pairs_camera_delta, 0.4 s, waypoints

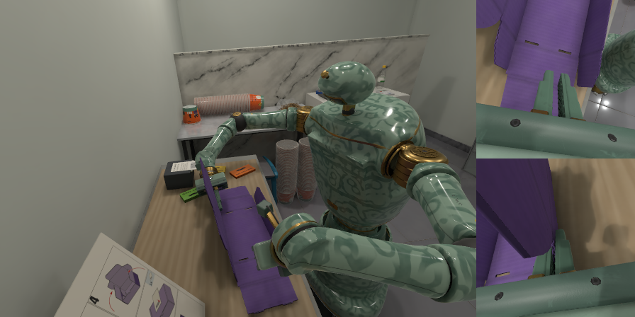R -68 168 788, 30 76 -58, -95 29 -11, 3. L 79 226 541, -10 45 89, 96 -18 20, 8. Base. Camera 567, -6 -88 -47

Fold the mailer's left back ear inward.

R: position x=+0 y=+2 z=+2 rotation rx=+0.0 ry=-0.1 rz=+0.0 grip=-3 | L: position x=-72 y=+53 z=-32 rotation rx=+11.4 ry=-5.2 rz=+1.1 grip=-8 | base forward=+0 left=+0 turn_left=+0.0
